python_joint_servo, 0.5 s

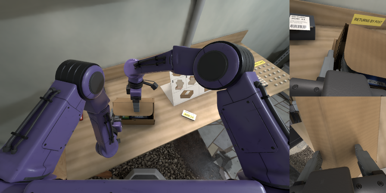R joints 118 -14 35 72 -1 -71 -26, 476 41 926, -21 0 -98, 98 -1 -21, 75. L joints 106 -16 9 124 -18 114 -32, 458 164 872, 96 2 -28, 3 -100 5, 20. Torso joints 792. Base. Head 0 55. Camera 122 0 1497, 57 0 -82, 0 -100 0
right.servo_j([2.056, -0.239, 0.604, 1.260, -0.018, -1.243, -0.459])
right.gripper.move(0.075)
left.servo_j([1.852, -0.285, 0.163, 2.172, -0.312, 1.988, -0.566])
left.gripper.move(0.020)
torso.move(0.792)
base.move(0.000, 0.000, 0.000)
head.move(0.001, 0.959)

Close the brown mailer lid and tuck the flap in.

right.servo_j([2.136, -0.254, 0.597, 1.417, -0.181, -1.005, -0.426])
right.gripper.move(0.067)
left.servo_j([1.882, -0.167, 0.065, 2.360, -0.457, 2.114, -0.790])
base.move(0.000, 0.000, 0.001)
